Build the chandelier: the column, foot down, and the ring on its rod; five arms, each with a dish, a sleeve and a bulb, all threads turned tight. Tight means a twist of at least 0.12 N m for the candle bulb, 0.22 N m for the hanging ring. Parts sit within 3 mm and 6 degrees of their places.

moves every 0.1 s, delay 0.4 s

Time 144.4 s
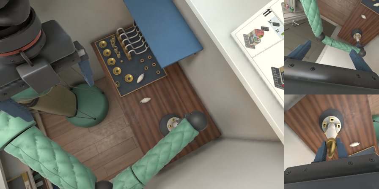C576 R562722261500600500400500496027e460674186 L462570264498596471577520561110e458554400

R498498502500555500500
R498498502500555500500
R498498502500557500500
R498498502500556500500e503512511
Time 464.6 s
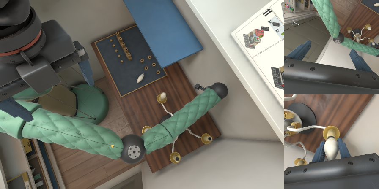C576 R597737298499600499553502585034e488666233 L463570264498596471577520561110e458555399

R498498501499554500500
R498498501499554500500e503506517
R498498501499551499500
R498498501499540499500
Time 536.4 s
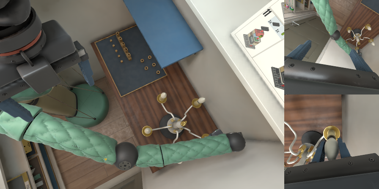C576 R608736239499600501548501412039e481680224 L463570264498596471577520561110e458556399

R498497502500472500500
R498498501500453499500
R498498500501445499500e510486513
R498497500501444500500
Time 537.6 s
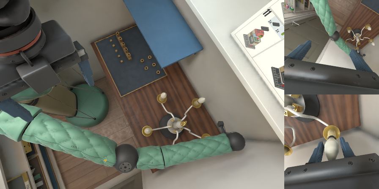C576 R608737240499600501584501555046e481676222 L463570264498596471577520561110e458556400

R498498501501445499500
R498498501501446500500e510489519
R498497501501445500500
R498496501501444499500
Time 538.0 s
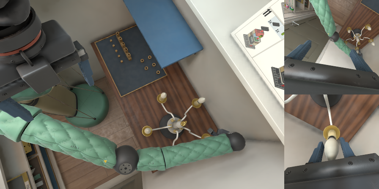C576 R608736239499600501504499600046e482674221 L462570264498596471577520561110e458555399

R497498502501446499500
R498498501500449500500
R498498501500462500500
R498498502500479500483
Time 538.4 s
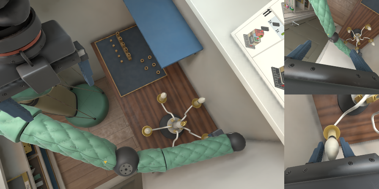C576 R608736239499600501429498570046e482672220 L462570264498596471577520561110e458555400

R498498501500490499500
hold
hold
hold
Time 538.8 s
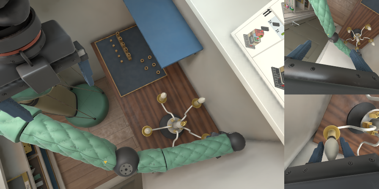C576 R608736239498600500404498528038e482672220 L463570264498596471577520561110e458556400

hold
R498497501500500500500
R498497501500501500500
R498497501500517500500e509495520
R498497501500539500500
R498497501499551500500
R498498501499555500500
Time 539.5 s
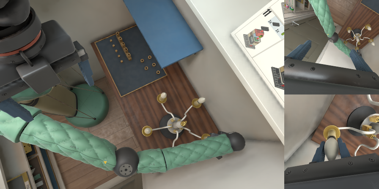C576 R608736239499600501404499528034e482672220 L463570264498596471577520561110e458556400

R498498501499555500500e509499522
R498498501499554500500
R498498501499555500500
R498498501499555500500
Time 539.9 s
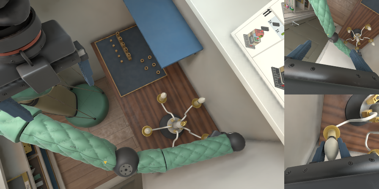C576 R608736239498600501437498578034e482673220 L462570264498596471577520561110e458556400

R497498501499556500500
R497498501499556500500e509498521
R498498501499555500500
R498497501499555500500
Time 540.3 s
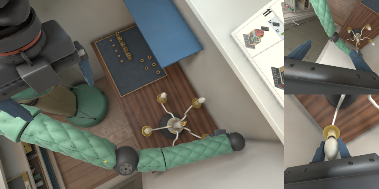C576 R608736239499600501515500599034e482675221 L463570264498596471577520561110e458556400

R498497502500554500500
R498498502500554500500e509497521
R498498501499555500500
R498497501499556500500
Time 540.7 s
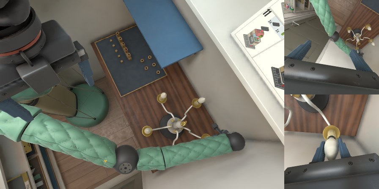C576 R608737239499600500589501545034e481676222 L462570264498596471577520561110e458555400

R498497501499555500500
R498497501499554500500
R498498501499545500500e510494520
R498498501499530500512
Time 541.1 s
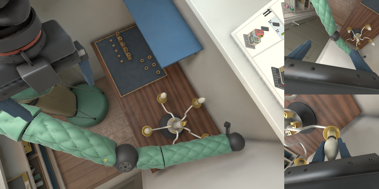C576 R608737239499600501596502474034e481679223 L463570264498596471577520561110e458555400

R498497500500515500500
R498497501500505500500
hold
hold
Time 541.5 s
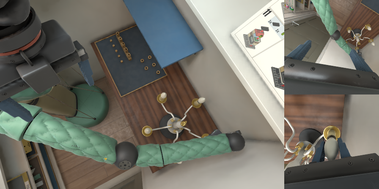C576 R608737240498600501552501415034e481680225 L463570264498596471577520561110e458555399

R498498501500484499500
R498498501501461499500
R497498501501448500500
R497497500501445500500
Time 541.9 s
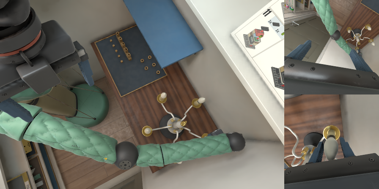C576 R608737239498600501548502412046e481680225 L462570264498596471577520561110e458555399

R498497500501446499500e510487514
R498498501501445499500
R498497501501444499500
R498497502501444500500
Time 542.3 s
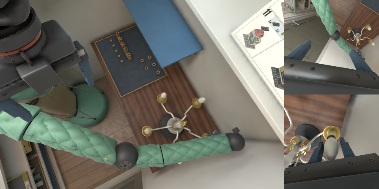C576 R608737240498600501589502454046e481679224 L462570264498596471577520561110e458555400

R498497502501445500500e511488518
R498497502501446499500
R498498500501445499500
R498498501501446500500
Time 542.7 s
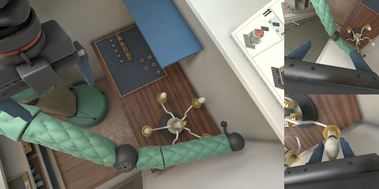C576 R608737239499600501593501537046e481677222 L462570264498596471577520561110e458555400

R498497501501445500500e510489519
R498497501501446499500
R498497500501446499500
R497498501500446500500
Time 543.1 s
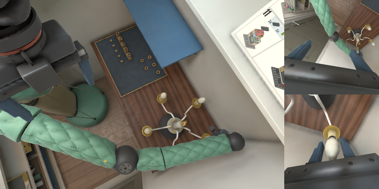C576 R608737239498600501525500597046e482675221 L462570264498596471577520561110e458555400

R498498502500445500500
R498498502501446499500e511491518
R498498501501456499500
R498496500501472500483
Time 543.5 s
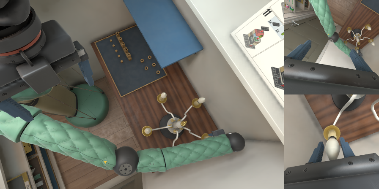C576 R608737239498600501444499583046e482673220 L462570264498596471577520561110e458555400

R498497502500484500500
hold
hold
hold
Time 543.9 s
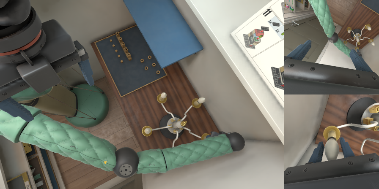C576 R608737239499600501407499536046e482671219 L463570264498596471577520561110e458555400

hold
hold
hold
R497497502
hold
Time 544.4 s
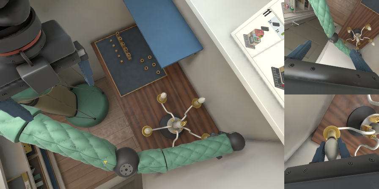C576 R608737239498600500404498528034e482671220 L463570264498596471577520561110e458555400

hold
R497498502500523500500
R497498502500547500500
R498498502500555500500
R498498502499555500500
R498498501499555500500e509499521
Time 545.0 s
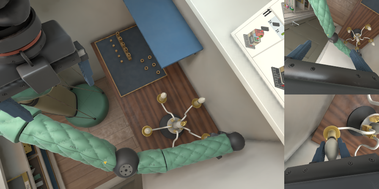C576 R608737239499600500409499541034e482671219 L462570264498596471577520561110e458555400

R498497501499554500500
R498497500499556500500
R498497501500556500500
R498497501500555500500e510498522
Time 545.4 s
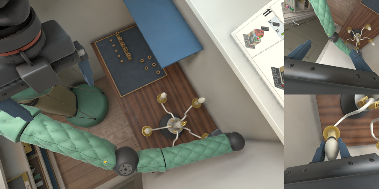C576 R608737240499600500469499595034e482673220 L463570264498596471577520561110e458555400

R498497501499556500500
R498497500499554500500
R498498500499555500500
R498498501499555500500e510497522
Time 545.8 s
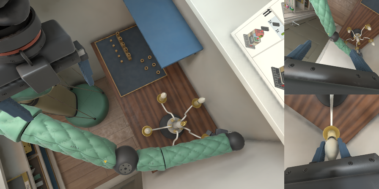C576 R608737240499600501551500586034e481675221 L462570264498596471577520561110e458555399

R498498502500555500500
R498498501500554500500
R498498501499555501500
R497498502499556501500e510496522
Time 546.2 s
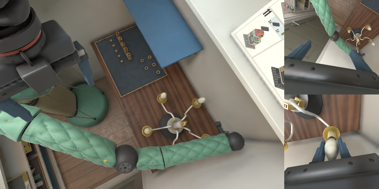C576 R608737240499600500596501530034e481677222 L462570264498596471577520561110e458555400

R497498502499551501500
R497498501500540501500
R497498501500525500512
R496498501500512500500
